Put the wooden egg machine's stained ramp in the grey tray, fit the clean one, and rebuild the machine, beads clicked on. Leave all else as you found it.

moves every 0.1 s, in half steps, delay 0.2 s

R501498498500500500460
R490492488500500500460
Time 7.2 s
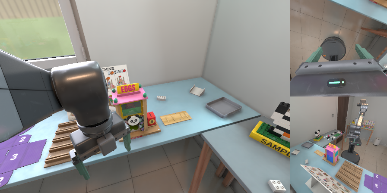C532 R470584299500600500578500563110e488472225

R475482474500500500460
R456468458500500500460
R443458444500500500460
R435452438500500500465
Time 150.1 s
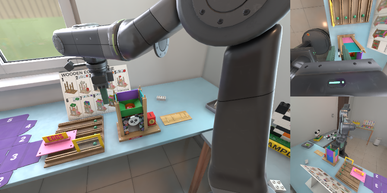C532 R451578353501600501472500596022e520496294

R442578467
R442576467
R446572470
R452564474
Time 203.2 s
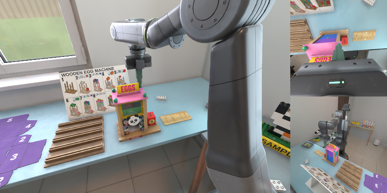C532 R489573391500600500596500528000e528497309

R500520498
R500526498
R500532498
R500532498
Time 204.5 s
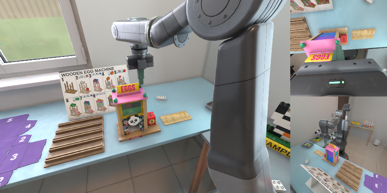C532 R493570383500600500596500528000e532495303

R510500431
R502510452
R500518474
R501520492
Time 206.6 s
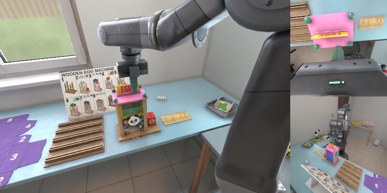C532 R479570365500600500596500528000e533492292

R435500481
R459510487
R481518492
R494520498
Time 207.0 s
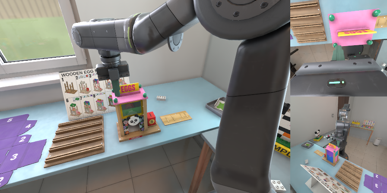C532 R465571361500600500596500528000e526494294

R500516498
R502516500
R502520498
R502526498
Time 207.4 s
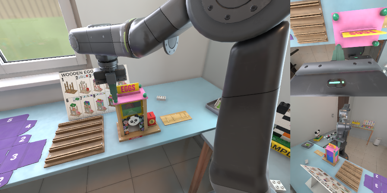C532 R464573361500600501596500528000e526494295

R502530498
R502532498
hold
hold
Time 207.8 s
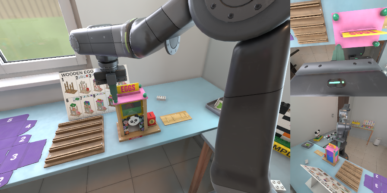C532 R464574361499600501596501528000e526494294

R502512498
R504490498
R517462493
R531438486500500500540
R550432480500500500540
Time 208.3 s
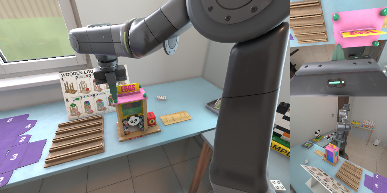C532 R466569360500600500596500528000e527494294

R562438475500500500540
R564446473500500500540
R556454476500500500540
R541466483500500500540
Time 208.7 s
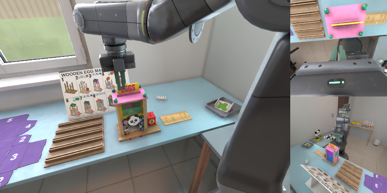C532 R477557356500600500596500528027e538490286

R529476488498500500534
R514488495
R504496498500500498500
hold
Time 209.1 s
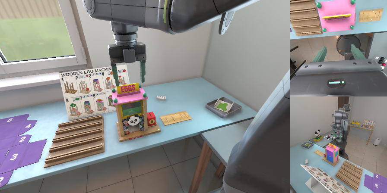C532 R483552353499600500596501528080e543489282

hold
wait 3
R502502500
hold
hold
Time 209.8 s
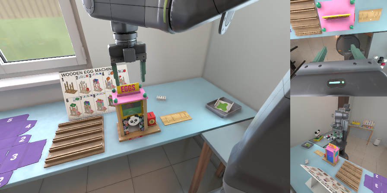C532 R483552353500600500596500528080e543489282

hold
hold
hold
hold
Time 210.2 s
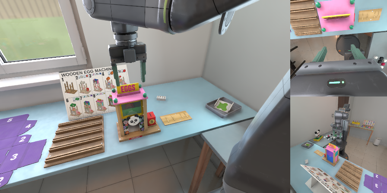C532 R483552353500600500596500528080e543489282

hold
hold
hold
hold
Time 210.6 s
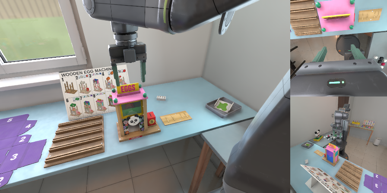C532 R483552353500600500596500528080e543489282

done
